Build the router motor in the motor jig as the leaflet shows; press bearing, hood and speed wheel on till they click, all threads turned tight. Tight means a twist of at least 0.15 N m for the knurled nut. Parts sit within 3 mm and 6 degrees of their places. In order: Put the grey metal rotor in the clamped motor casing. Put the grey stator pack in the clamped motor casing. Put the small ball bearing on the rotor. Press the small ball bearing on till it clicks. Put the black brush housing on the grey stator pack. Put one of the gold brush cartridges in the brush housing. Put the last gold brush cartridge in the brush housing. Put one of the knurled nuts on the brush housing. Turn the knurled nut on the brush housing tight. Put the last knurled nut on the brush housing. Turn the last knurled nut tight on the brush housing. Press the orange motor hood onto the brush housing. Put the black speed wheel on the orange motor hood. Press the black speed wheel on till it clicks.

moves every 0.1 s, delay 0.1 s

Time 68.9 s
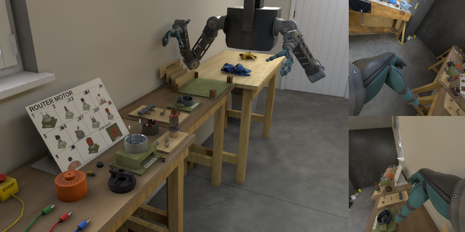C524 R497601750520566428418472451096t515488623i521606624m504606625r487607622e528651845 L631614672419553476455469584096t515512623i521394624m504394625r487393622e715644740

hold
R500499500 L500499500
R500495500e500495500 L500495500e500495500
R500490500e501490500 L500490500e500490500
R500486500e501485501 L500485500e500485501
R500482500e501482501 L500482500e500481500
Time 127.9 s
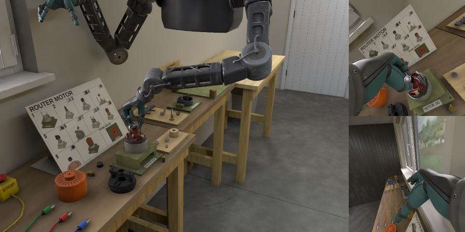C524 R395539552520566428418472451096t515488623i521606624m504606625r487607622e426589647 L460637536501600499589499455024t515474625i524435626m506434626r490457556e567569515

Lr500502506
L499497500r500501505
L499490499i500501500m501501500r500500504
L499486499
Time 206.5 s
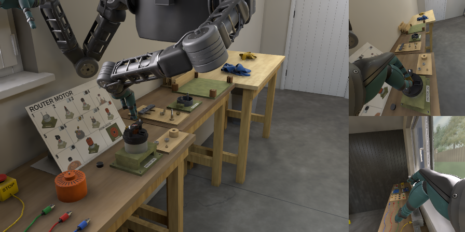C524 R376532503523562425426461445096t515488623i521606624m504606625r487607622e401591596 L461623529525597502507500400002t515466624i516443625m507455563r490457555e520547463

L510501505500519500500
L510501505500520500500
L509502505500519500500
L510506505500518500500
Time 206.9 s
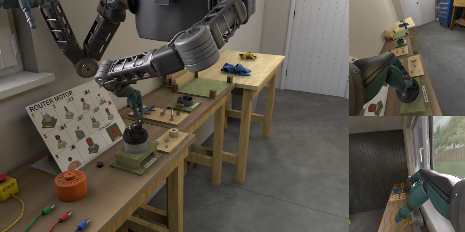C524 R376532503523562425426461445096t515488623i521606624m504606625r487607622e401591596 L465624531524597494474500403002t515466624i516443625m507455563r490457555e515547466

L509512504500517500500e488502509
L505521503500511500500e490507510
L502528501e498518510
L501525500e504522508
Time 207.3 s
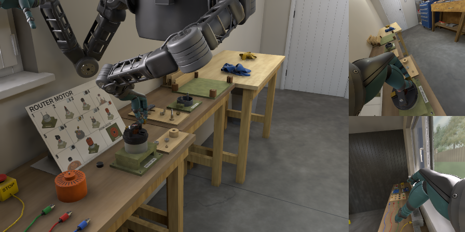C524 R376532503523562425426461445096t515488623i521606624m504606625r487607622e401590597 L468630533522597489456500410002t515466624i516443625m507455563r490457555e510549470

L500516500500500500500e504517506
L499508500
hold
hold
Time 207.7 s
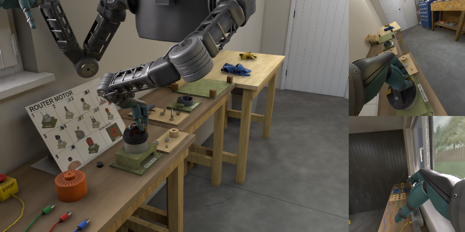C524 R376532503523562425426461445096t515488623i521606624m504606625r487607622e401591596 L468637533522597489456500410002t515466624i516443625m507455563r490457555e511556473

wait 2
L499500500503500498500t502488496i501510497
L497501499506500496500
L495503500508500495500e501515509
L494503500508501495500e502520512
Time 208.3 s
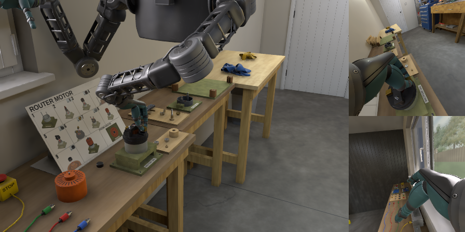C524 R376532503523562425426461445096t515488623i521606624m504606625r487607622e401591596 L468637533525597493456505410002t516465624i516442626m507455563r490457555e511558474

L496503500507501496500t501490497i502513496e502518511
L498503500504500498500e502513508
L499504499501500499500
L499504499e502508505
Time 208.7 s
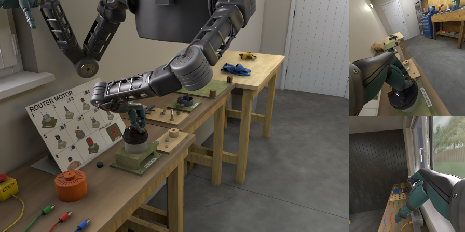C524 R376532503523562425426461445096t515488623i521606624m504606625r487607622e401590596 L467638533530595503456517412002t516465624i516443626m507455563r490457555e512565478

L499503498e503509504
L499501498e504508503
L498500497e503505502
L499501498499500501500e503504502
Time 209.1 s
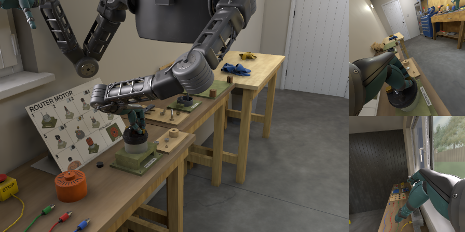C524 R376533503523562425426461445096t515488623i521606624m504606625r487607622e401591596 L466639532531595502456517412002t516466624i516443626m507455563r490457555e513568479

L501501500496500502500e503502500
L501501502493500503500
L501502503492500504500
L502502503492500504500
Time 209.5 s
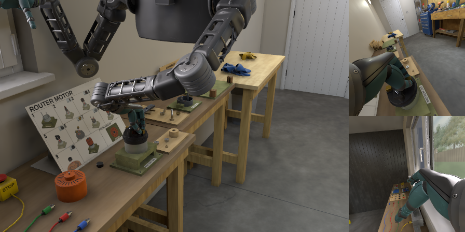C524 R376533503523562425426461445096t515488623i521606624m504606625r487607622e401591597 L466640532529596497455511411002t516466624i516443626m507455563r490457555e514569480

L502501502493500503500
L501501501496500502500
L500500501498500501500
hold
